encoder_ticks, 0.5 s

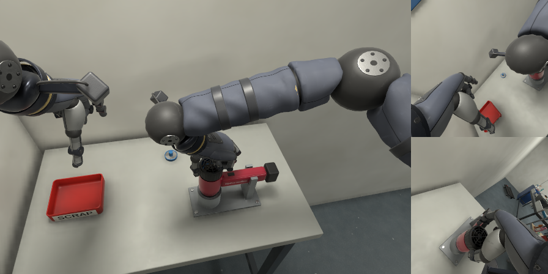R joints 105 3 -113 73 100 -109 161, 541 -66 156, 0 0 -100, -12 -99 0, 64, tips 15 7 125, 24 86 126, 6 86 126, -9 40 66, -21 39 60. L joints 93 39 -67 84 86 -78 7, 619 150 317, 0 0 -100, -78 63 0, 72, tips 15 12 123, 15 -105 124, 6 -43 74, -10 -40 66, -21 -39 60. Torso joints 657. Base. Camera 248 171 658, 55 -40 -73, -56 -83 4
3238,2080,758,2881,3181,813,3881,64,15,7,125,24,86,126,6,86,126,-9,40,66,-21,39,60,3109,2488,1283,3009,3022,1160,2129,72,15,12,123,15,-105,124,6,-43,74,-10,-40,66,-21,-39,60,657,0,0,2048

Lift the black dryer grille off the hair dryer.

3241,2085,758,2897,3169,821,3864,37,17,36,120,23,72,124,6,71,123,-9,40,63,-21,39,57,3110,2488,1283,3009,3021,1160,2130,46,15,-6,125,15,-88,125,6,-43,74,-10,-40,66,-21,-39,60,657,0,0,2048
